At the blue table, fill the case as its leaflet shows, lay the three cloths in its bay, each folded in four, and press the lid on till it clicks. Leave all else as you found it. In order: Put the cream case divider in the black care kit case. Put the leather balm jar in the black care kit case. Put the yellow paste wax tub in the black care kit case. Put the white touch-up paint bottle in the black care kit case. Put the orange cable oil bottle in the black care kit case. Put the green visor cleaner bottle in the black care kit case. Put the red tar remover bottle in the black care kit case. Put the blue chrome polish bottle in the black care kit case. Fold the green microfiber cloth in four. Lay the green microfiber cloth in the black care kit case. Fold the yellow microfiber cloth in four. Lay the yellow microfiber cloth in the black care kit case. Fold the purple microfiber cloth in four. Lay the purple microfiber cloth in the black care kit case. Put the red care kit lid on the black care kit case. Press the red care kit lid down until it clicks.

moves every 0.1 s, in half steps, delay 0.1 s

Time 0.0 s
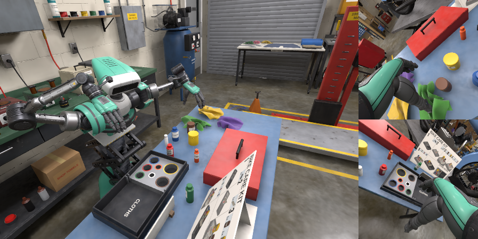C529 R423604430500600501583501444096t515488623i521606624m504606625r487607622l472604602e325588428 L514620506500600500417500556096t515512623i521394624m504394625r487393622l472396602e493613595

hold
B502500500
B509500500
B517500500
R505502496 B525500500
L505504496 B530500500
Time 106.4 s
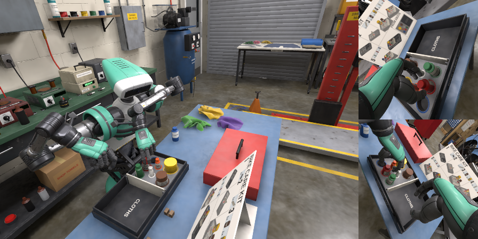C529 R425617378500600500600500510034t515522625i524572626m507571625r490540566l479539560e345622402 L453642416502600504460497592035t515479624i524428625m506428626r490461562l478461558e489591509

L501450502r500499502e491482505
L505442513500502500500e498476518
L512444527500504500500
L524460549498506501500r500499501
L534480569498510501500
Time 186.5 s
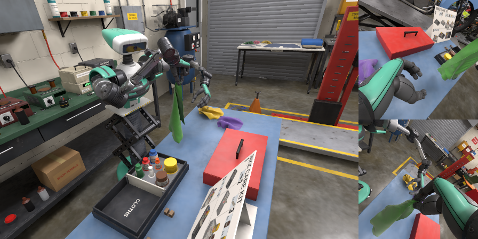C529 R496573472506599513542486590000t515541625i524548625m507550626r490543556l478542551e422579452 L519620510429556457438479575034t515478624i524428625m507429625r490459565l479461559e514584630

hold
hold
hold
hold
hold
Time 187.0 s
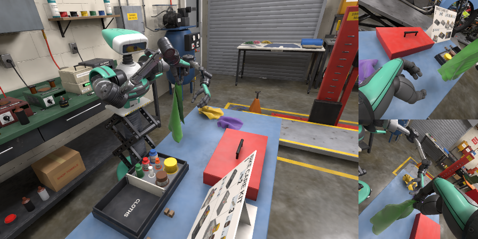C529 R496573472506599513542486590000t515541625i524548625m507550626r490543556l478542551e422579452 L519620510429556457438479575034t515478624i524428625m507429625r490459565l479461559e514584630

hold
hold
hold
hold
hold
hold
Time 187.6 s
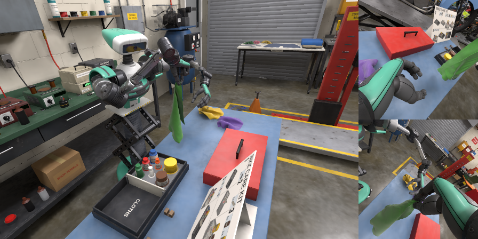C529 R496573472506599513542486590000t515541625i524548625m507550626r490543556l478542551e422579452 L519620510429556457438479575034t515478624i524428625m507429625r490459565l479461559e514584630

hold
hold
hold
hold
hold
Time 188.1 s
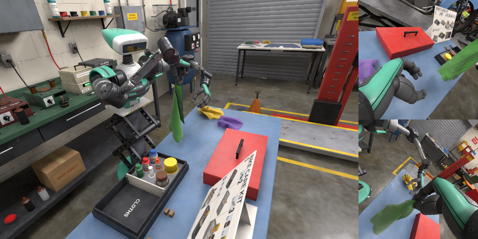C529 R496573472506599513542486590000t515541625i524548625m507550626r490543556l478542551e422579452 L519620510429556457438479575034t515478624i524428625m507429625r490459565l479461559e514584630

hold
hold
hold
hold
hold
hold
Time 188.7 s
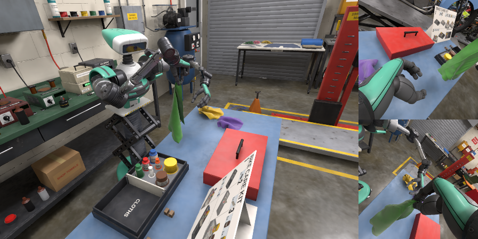C529 R496573472506599513542486590000t515541625i524548625m507550626r490543556l478542551e422579452 L519620510429556457438479575034t515478624i524428625m507429625r490459565l479461559e514584630

hold
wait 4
Lt500499500
L499500498500502500500t500497500i500501500m500501500
L501500496500506500500t501492499i500503500m500503500r500500499l500500499
R499500503 L499500492499508498500t500498500i500501500m500501500r500501501l501500500
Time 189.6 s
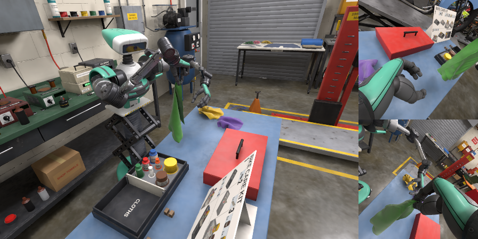C529 R496573472506599513542486590000t515541625i524548625m507550626r490543556l478542551e422579452 L519620509429556458439479576032t515476624i524429625m507429625r490459565l479461559e514584630

R497500503502498499500 L498502490497510499500t500502500
R495500504 L499504485497514499500r500500501l500500501
R496502506 L500504483499518496500
R496502506502498499500 L499504479499520496500t500501500
R496502506 L498506477497522497500e510506458
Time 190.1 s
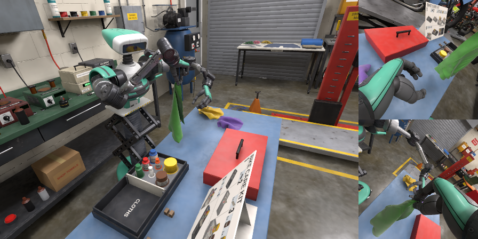C529 R495574473506599513541485590000t515541625i524548625m507550626r490543556l478542551e421580452 L519621506425557466449482584032t515477624i524430625m507430625r490460566l478461560e515586624

R495502508502498499500 L497506475497526497500
R493502509504498499500 L498506471496528495500
R493502509504498499500 L497508469496530495500
R491504510502498499500 L498508471497530497500
R491504512502496499500 L498506471497528497500
